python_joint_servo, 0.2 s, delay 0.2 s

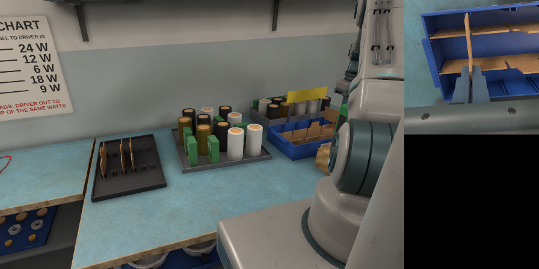R joints 41 50 -5 70 7 58 -49, 530 -440 126, 4 0 -100, -2 100 0, 2. Torso joints 509. Base. Camera -161 333 486, 86 -24 -45, -28 -96 -3
arm.servo_j([0.709, 0.879, -0.096, 1.224, 0.121, 1.018, -0.853])
arm.gripper.move(0.002)
torso.move(0.509)
base.move(0.000, 0.000, 0.000)

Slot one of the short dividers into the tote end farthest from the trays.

arm.servo_j([0.725, 0.875, -0.081, 1.258, 0.136, 0.970, -0.871])
arm.gripper.move(0.000)
